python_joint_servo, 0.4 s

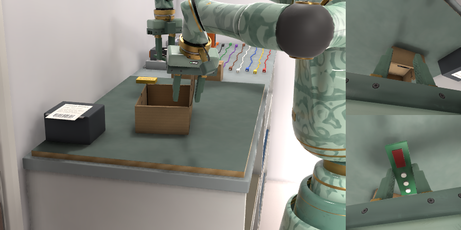R joints 119 50 -110 93 132 -98 -56, 545 -294 140, -2 4 -100, -81 -59 0, 33. L joints 114 68 -100 127 121 -80 0, 443 224 153, 13 -33 -93, 98 19 7, 40. Torso joints 234. Base. Camera 380 1358 478, 8 -95 -31, -100 -9 1
right.servo_j([2.069, 0.880, -1.916, 1.625, 2.309, -1.714, -0.977])
right.gripper.move(0.033)
left.servo_j([1.990, 1.195, -1.740, 2.214, 2.103, -1.398, 0.005])
left.gripper.move(0.040)
torso.move(0.234)
base.move(0.000, 0.000, 0.000)

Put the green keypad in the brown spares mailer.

right.servo_j([2.021, 0.686, -1.846, 1.675, 2.306, -1.722, -1.154])
right.gripper.move(0.030)
left.servo_j([1.989, 1.196, -1.739, 2.214, 2.102, -1.398, 0.005])
